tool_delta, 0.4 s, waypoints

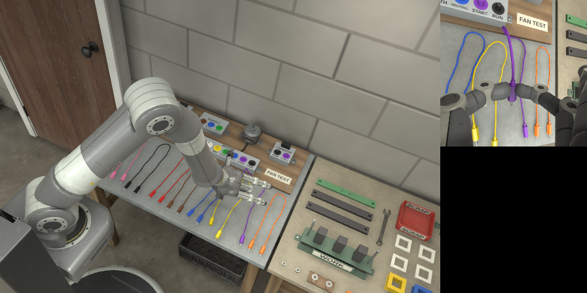R 142 1170 778, 47 82 33, 85 -31 -43, 5, tips 0 -16 158, 30 106 171, 0 12 160, -30 99 174. Base. Camera 1289, 5 77 64, 100 -6 0

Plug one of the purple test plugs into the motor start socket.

R584474532504554515495t500509495i500496503m500485491r500495502 B500500500
